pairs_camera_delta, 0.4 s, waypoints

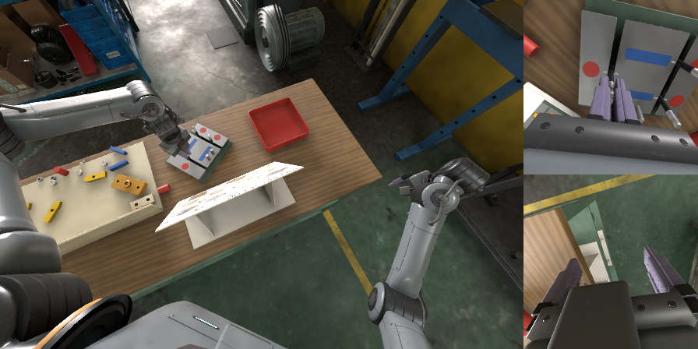R 475 78 664, 0 36 93, 36 87 -34, 94. L -298 -82 773, 0 36 93, 50 -81 31, 9. Base. Camera 773, 0 -36 -93

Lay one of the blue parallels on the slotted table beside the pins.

R: position x=+0 y=+0 z=+0 | L: position x=+0 y=-1 z=-2 grip=+17 | base forward=+0 left=+0 turn_left=+0.0
